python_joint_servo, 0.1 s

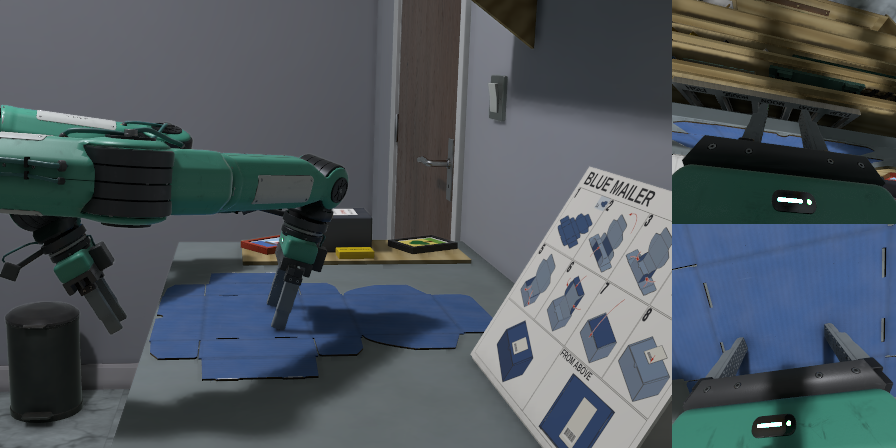R joints 87 7 -95 58 -77 95 -130, 660 -8 877, -29 -1 -96, -2 100 0, 110. L joints 82 15 -101 131 49 -99 117, 413 2 862, 49 0 -87, -1 100 0, 44. Torso joints 578. Base. Camera 597 -1291 1255, 12 98 -19, 99 -11 2
right.servo_j([1.522, 0.125, -1.654, 1.011, -1.342, 1.658, -2.274])
right.gripper.move(0.110)
left.servo_j([1.438, 0.270, -1.769, 2.289, 0.860, -1.722, 2.039])
left.gripper.move(0.044)
torso.move(0.578)
base.move(0.000, 0.000, 0.000)

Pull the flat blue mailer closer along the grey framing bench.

right.servo_j([1.505, 0.128, -1.660, 1.021, -1.325, 1.681, -2.273])
left.servo_j([1.435, 0.266, -1.773, 2.285, 0.857, -1.725, 2.048])
